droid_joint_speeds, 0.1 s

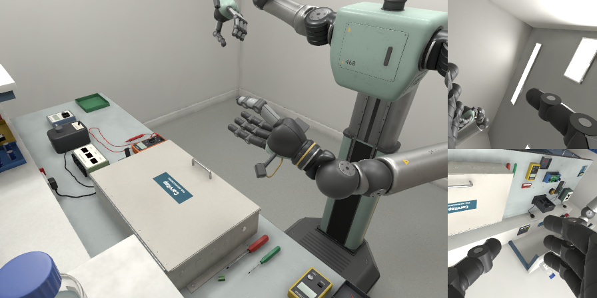R joints 61 104 -26 115 -74 51 23, 403 -380 587, 35 64 -69, -36 77 53, 45, tips 0 -32 145, 23 31 147, 0 31 147, -23 31 147. L joints 69 32 -71 66 12 50 -70, 737 29 587, 20 -91 38, 33 42 84, 69, tips 0 13 145, 23 -74 147, 0 -74 147, -23 -74 147. Torso joints 883. Camera 1138 431 874, -54 -62 -57, -75 66 -1

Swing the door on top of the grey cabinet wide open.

[0.57, -0.46, -0.68, -0.16, -0.02, -0.13, -0.57, 0.64, 0.000, 0.000, 0.000, 0.000, 0.000, 0.000, 0.000, 0.000, 0.000, 0.000, 0.000, 0.000, 0.01, 0.01, 0.00, 0.01, 0.00, -0.01, 0.00, 0.45, 0.000, 0.000, 0.000, 0.000, 0.000, 0.000, 0.000, 0.000, 0.000, 0.000, 0.000, 0.000, -0.005]
